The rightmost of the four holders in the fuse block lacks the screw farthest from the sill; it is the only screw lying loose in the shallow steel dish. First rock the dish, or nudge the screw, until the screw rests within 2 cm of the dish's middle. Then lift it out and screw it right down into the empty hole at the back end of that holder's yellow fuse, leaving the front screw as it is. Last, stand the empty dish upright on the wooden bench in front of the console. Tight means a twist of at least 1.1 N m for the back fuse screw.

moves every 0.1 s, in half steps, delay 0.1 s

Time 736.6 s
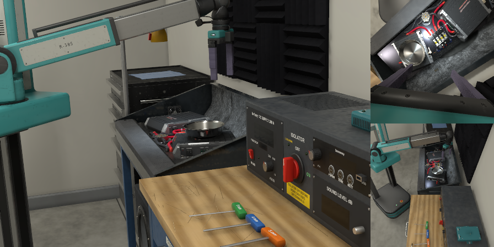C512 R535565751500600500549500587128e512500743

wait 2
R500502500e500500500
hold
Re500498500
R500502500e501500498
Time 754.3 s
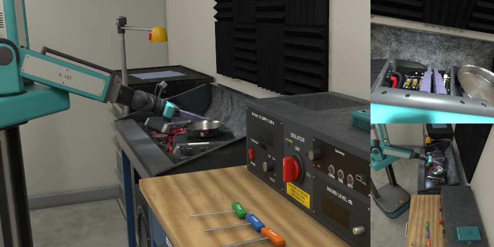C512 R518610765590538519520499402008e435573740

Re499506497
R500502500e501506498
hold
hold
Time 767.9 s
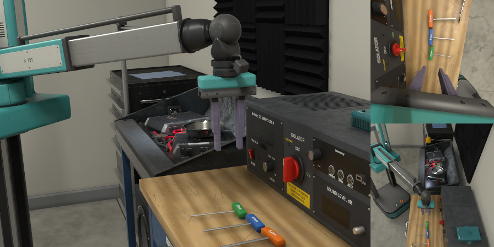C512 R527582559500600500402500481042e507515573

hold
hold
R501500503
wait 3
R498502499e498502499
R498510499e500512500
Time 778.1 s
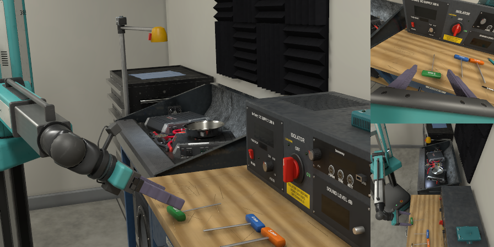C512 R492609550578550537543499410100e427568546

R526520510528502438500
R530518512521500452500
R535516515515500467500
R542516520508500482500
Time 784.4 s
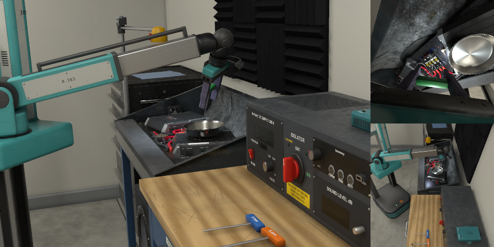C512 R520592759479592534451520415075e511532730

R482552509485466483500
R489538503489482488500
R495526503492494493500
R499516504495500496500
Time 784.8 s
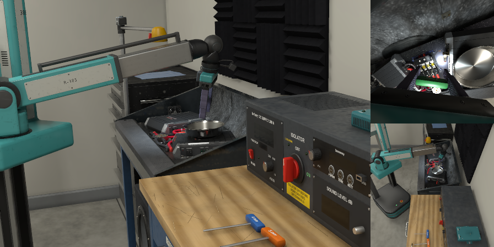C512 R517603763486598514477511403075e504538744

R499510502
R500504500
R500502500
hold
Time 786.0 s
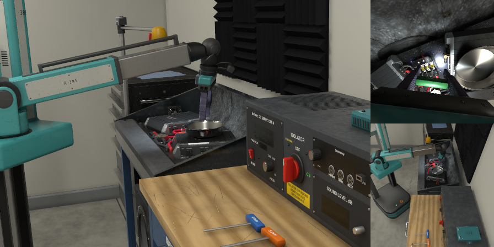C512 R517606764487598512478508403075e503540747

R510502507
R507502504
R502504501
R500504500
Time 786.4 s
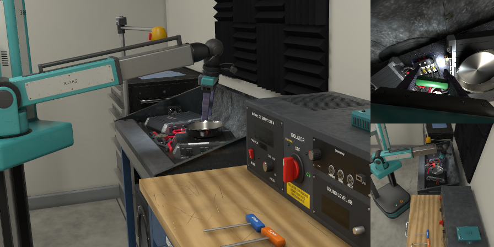C512 R519607765487598512478509403075e505541748

R500504500
R500504500
R500504500
hold
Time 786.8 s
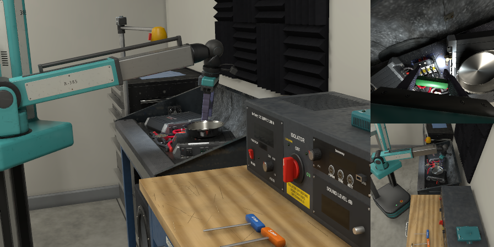C512 R519607765487598512478509403075e505542748

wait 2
R503504499501500498500
R503504497
hold
R501502498497500495500
R500502500496500492500
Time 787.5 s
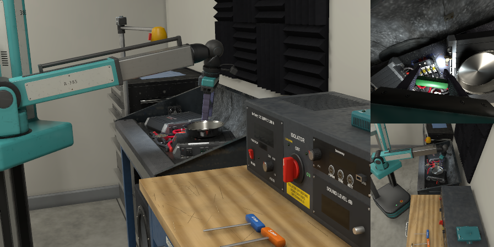C512 R519607765487598513478509403075e505542747

R498502499495502490500
R498500499497502491500
R496500501496500492500
R497500501496500492500
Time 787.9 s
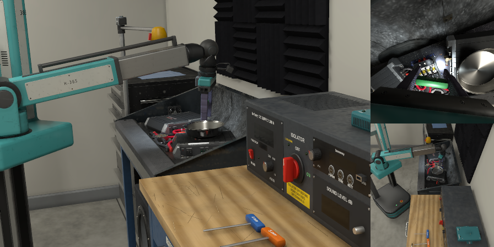C512 R518608765493599510478509403075e501541749

hold
R500498500499500497500
hold
hold
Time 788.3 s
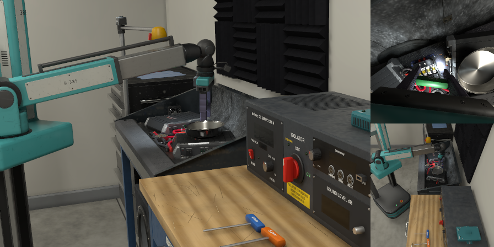C512 R518608765496600509478508403075e498541750

R501500498499536504500
R500502500498572506500
R498502499496588507500
R498502499496590507500
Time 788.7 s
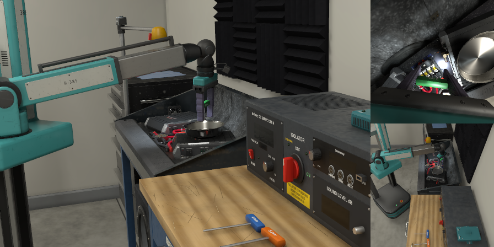C512 R518608765496600509447505415075e498541750

R498502499498590508500
R498502499498592508500
R500502500497592510500
R499502502497592510500
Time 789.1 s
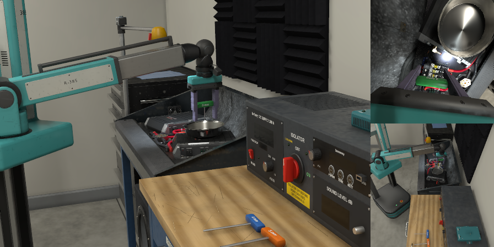C512 R517608765497600508406500467075e497541750

R499502502498592508500
R497502501498592508500
R499502502498592508500
R499502502498590508500
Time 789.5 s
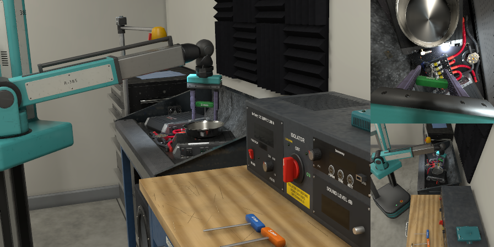C512 R517608765497600508406494533075e497541750

R499502502498590508500
R499500502498592508500
R499500502498592508500
R501500503498592508500
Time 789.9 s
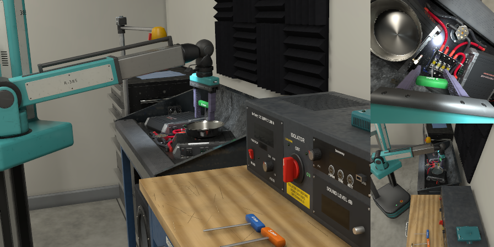C512 R517608765496600508447491584075e497541750

R501500503498592508500
R501500503498592508500
R501502503498592508500
R501502503498592506500
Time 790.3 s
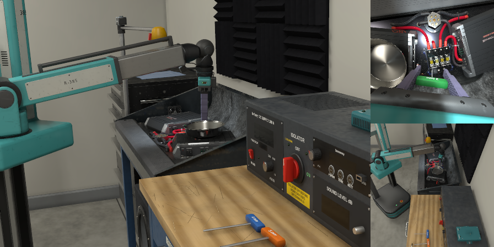C512 R517608765496600508512493599075e497541750

R501502503498592506500
R502502501498592508500
R502502501498592508500
R502502501498592508500
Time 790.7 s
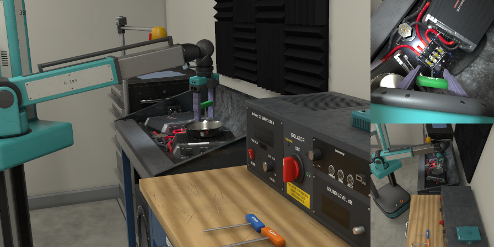C512 R517608766496600508572497570075e497541750

R502502501498592508500
R502502501498592508500
R502502501496590507500
R502502501496590507500
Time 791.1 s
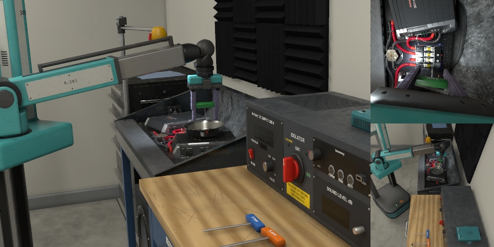C512 R517608766496600509599503510075e497541750

R503502499498592508500
R503502499498592508500
R503502499496592507500
R500502500496590507500
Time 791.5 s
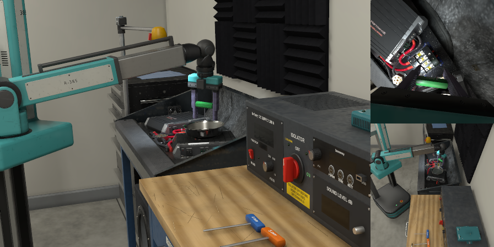C512 R518608766496600509584508446075e497542750

R501502498498566506500
hold
R500502500500506500500
hold
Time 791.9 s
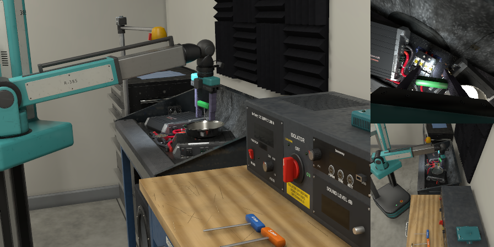C512 R518608766496600509557510419075e497542750

hold
R500496500
R500490500
R500488500503474499500
R501492498505438497500
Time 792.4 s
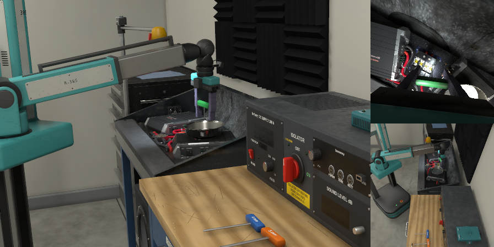C512 R518607766497600509557509418075e497541750

R501498498506418495500
R499498497506414495500
R499498497508414494500
R499498497510414495500
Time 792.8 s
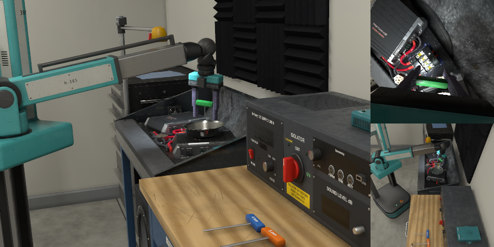C512 R518606766494599510591509459075e499540749

R499500497511412493500
R499500497509412492500
R499498497509414492500
R501498498511414493500
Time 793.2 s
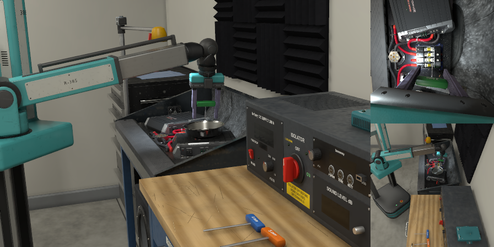C512 R517606765492599513597505522075e500540747

R499498496511412491500
R497500495510410488500
R497500497509410486500
R499500497509410486500
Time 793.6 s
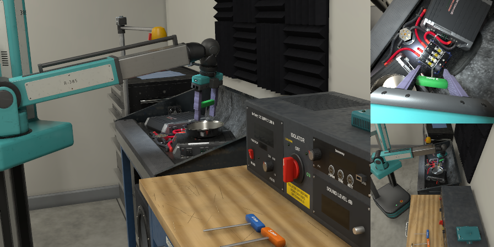C512 R517606764490598514565496576075e501540746

R499498497509410486500
R499498497508410488500
R499498497508410488500
R499498497508410488500
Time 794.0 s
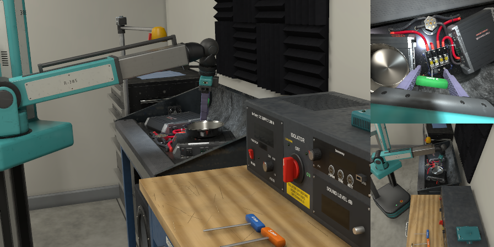C512 R517606764490598514504486599075e501540745

R499498497511410487500
R501500498511410487500
R501500496509410486500
R501500498509410486500
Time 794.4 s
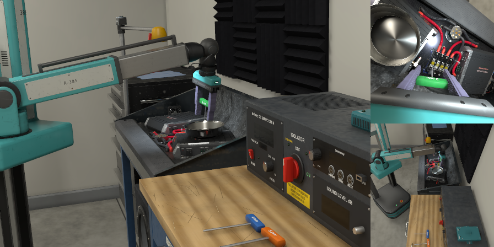C512 R517606764490598515441482579075e500540745

R499498497509410486500
R499498497508410488500
R501498498508410488500
R501498498509410486500
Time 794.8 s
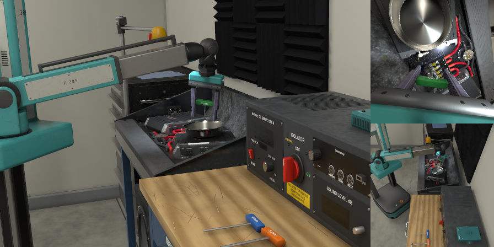C512 R516606763490598514404487524075e500540745

R500498500511410487500
R500498500511410487500
R500500500509410486500
R500500500509410486500
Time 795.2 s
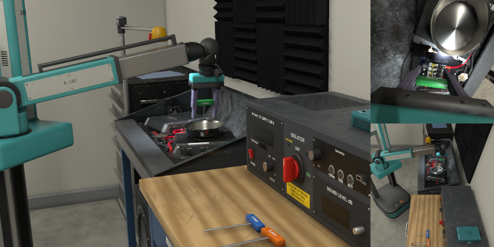C512 R516605763490598514409497459075e500540744

R500498500508410488500
R500498500508418488500
R500498500506450494500
hold
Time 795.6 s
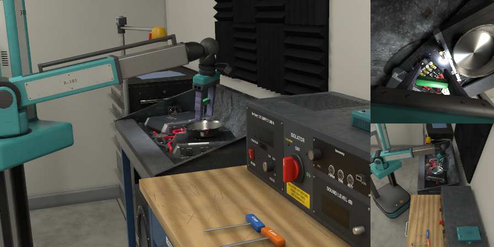C512 R517605763490599514452508413075e500540745

R501500498500498500500
hold
hold
hold
R505502504500498500500
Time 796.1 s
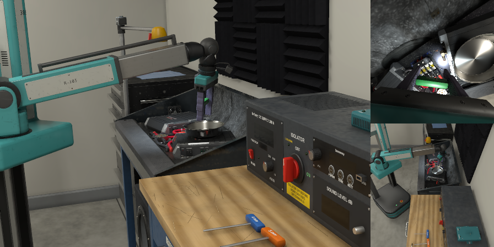C512 R516605763490598514459509409075e500540744

R508504507
R510506507
R510506507
R507504504
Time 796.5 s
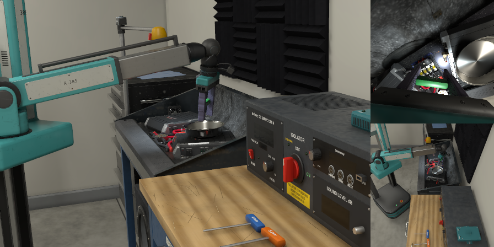C512 R518606764490598514459509409075e502541745

R504504501
R500504500
hold
R500504500
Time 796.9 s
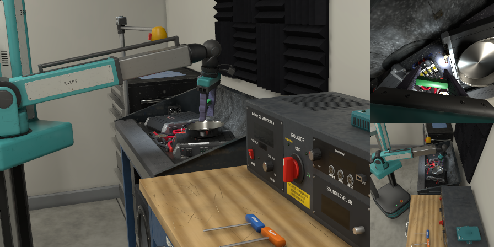C512 R519607765490598514459509409075e503541746

R500504500
hold
hold
R501502496
R502502494
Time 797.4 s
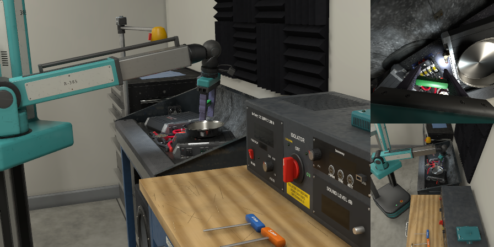C512 R519608765490598514459509409075e503542746

R502502494498500499500
hold
R501500496495500496500
R501500498494500494500
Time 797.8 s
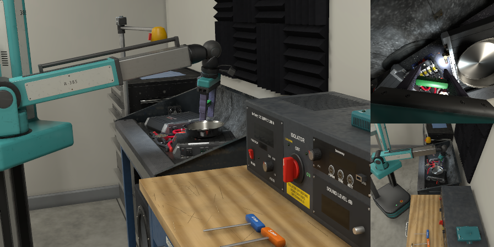C512 R519608764490598515460509409075e503542745

R499500497492500493500
R498500499492500493500
R498500499492500493500
R498500499494500494500
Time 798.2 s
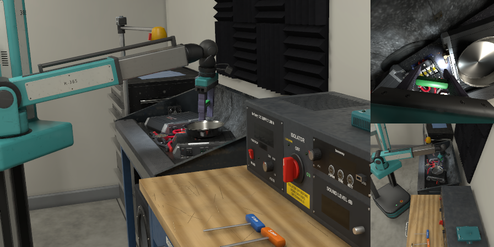C512 R518608765494599511460508409075e500542748

hold
R501500498
hold
hold
R501500498495538503500
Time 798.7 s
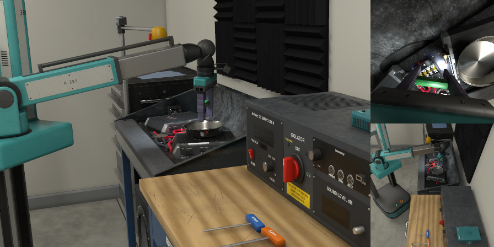C512 R518608765496599509460507409075e498541749

R498502499494576506500
R498502499496590507500
R498502499496590507500
R500502500495592509500
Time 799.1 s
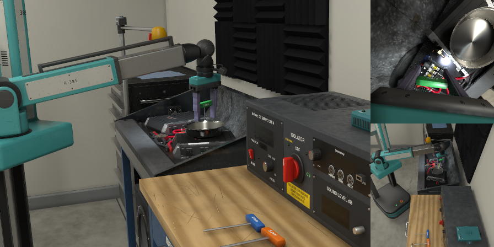C512 R518608765497600509420503440075e497541750

R500502500495592509500
R498502499498592508500
R498502499498592508500
R500502500496592507500
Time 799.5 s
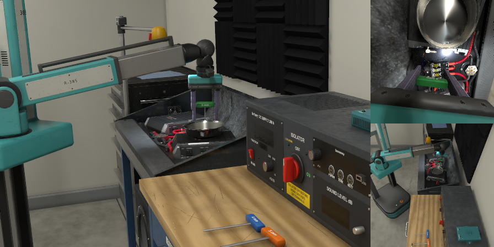C512 R517608765496600508400496503075e497541750

R499502502496590507500
R500502500496590507500
R500502500498592508500
R502502501498592508500
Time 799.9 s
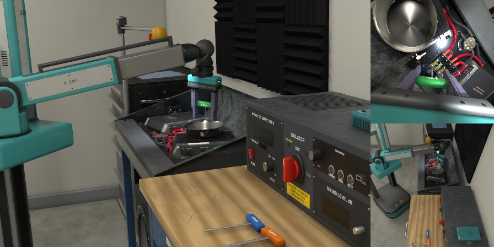C512 R517608765496600508424492564075e497542750

R501502503496592507500
R501502503496592507500
R502502501496590507500
R502502501496590507500
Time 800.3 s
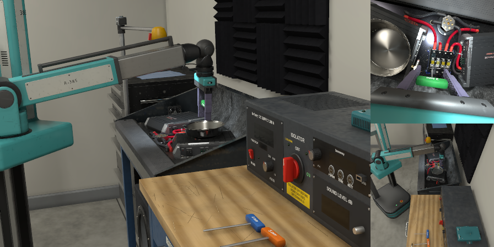C512 R517608765496600508481491598075e497542750

R502502501496592507500
R502502501496592505500
R502502501496592505500
R502502501496592507500
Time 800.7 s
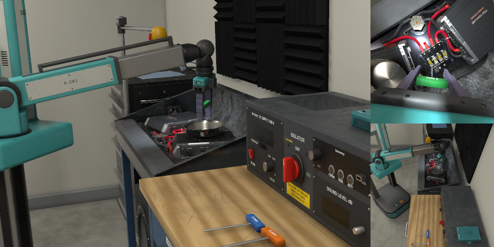C512 R517608766496600509546494588075e497542750

R504502499496590507500
R504502499496590507500
R503502499494592506500
R503502499494592506500
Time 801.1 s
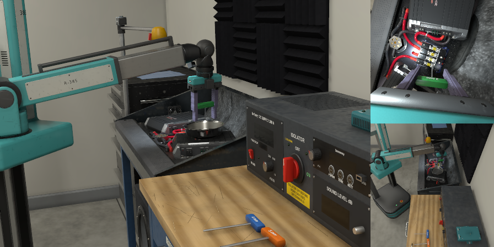C512 R517608766496599509591500541075e497542750

R503502499496592507500
R503502497496592507500
R503502499496590507500
R503502499496590507500
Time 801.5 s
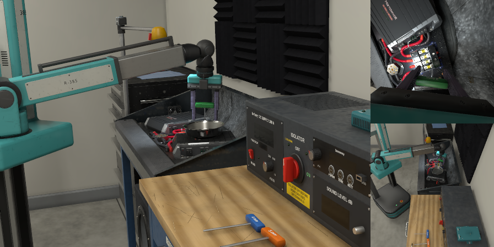C512 R517608766496600509597506475075e497542750

R503502497495592509500
R503502497495590509500
R501502498496560505500
R501502498497524501500
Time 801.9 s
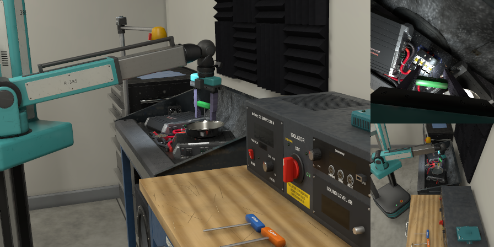C512 R518608766496599509562510422075e498542750

hold
R501502498498500499500
hold
R501496498
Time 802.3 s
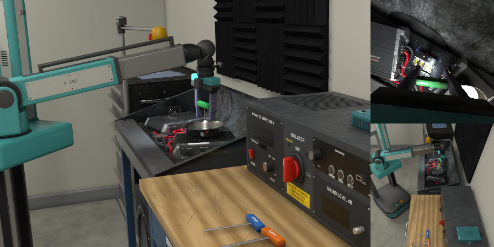C512 R518608766496600509557510419075e498542750

R501490498498496499500
R501488498501470498500
R499490497503436497500
R498496499508418496500
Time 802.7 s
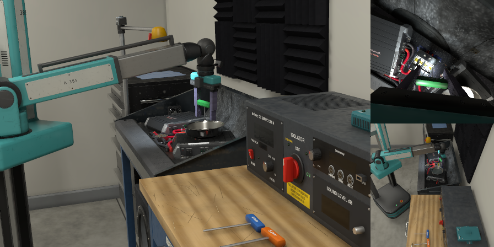C512 R518607765496600508569509428075e498541750

R498498499508414494500
R499498497508414494500
R499498497508412494500
R501498498510412495500
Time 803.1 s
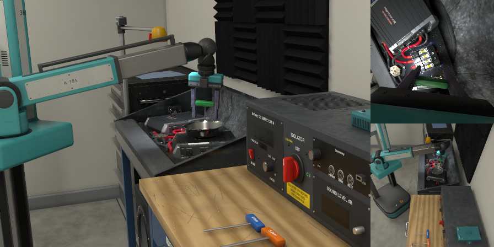C512 R518606765493599511598508483075e499540749

R501500498511414493500
R499500497511414493500
R499498497511412493500
R499498497509412490500
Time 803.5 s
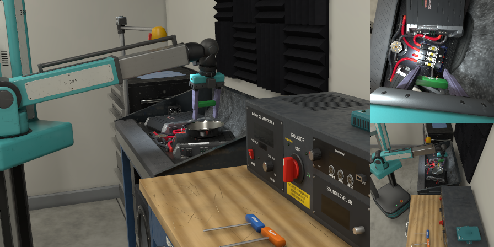C512 R517606765491599513589502546075e501540747

R497498497510412488500
R497498497508410488500
R499498496508410488500
R499500497508410488500
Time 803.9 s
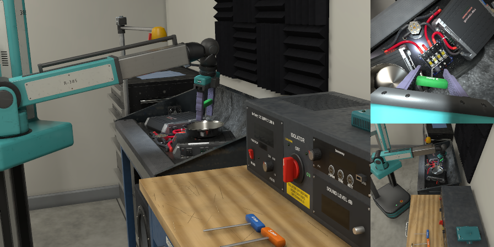C512 R517606764490599513542492590075e501540746

R499500497511410487500
R499498497511410487500
R499498496508410488500
R499498496508410488500
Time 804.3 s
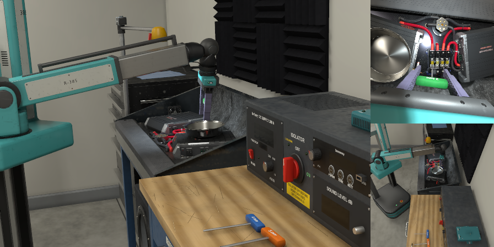C512 R517606764490598514477484596075e501540745

R501498498508410488500
R501498498511410487500
R501500498511408487500
R501500498509410486500
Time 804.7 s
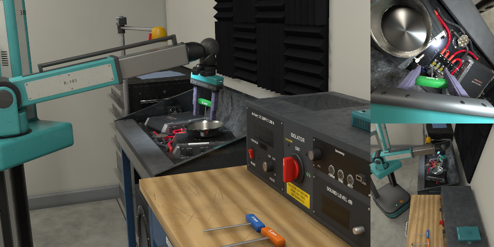C512 R517606763490598514422483560075e501540745

R501498498508410488500
R500498500508410488500
R501498498509410486500
R501498498511410487500
